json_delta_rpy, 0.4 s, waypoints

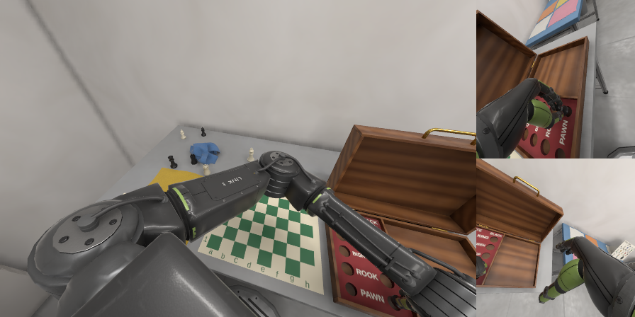R 412 -396 350, 0 0 -100, 100 0 0, 96, tips 15 -12 123, 21 106 124, 4 106 125, -13 107 122, -28 104 102. L 351 -227 64, 1 0 -100, -84 54 -1, 7, tips 15 -34 124, 24 -57 125, 6 -54 125, -10 -42 58, -21 -41 53. Base. Head 37 43. Camera 88 46 539, 58 44 -68, 60 -80 0

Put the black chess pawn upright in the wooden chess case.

{"right": {"position": {"x": 0.2, "y": -0.1, "z": -0.1}}, "left": {"position": {"x": -0.3, "y": -0.7, "z": -5.8}, "grip": 0.00, "thumb": {"thumb_x": 1.7, "thumb_y": -6.0, "thumb_z": -1.9}, "index": {"index_x": -1.1, "index_y": 5.3, "index_z": -1.9}, "middle": {"middle_x": 0.0, "middle_y": -0.2, "middle_z": 0.1}, "ring": {"ring_x": -0.1, "ring_y": 0.0, "ring_z": -0.1}, "little": {"little_x": 0.4, "little_y": 0.0, "little_z": 0.1}}, "base": {"forward": 0.2, "left": 0.4, "turn_left": 0.0}}
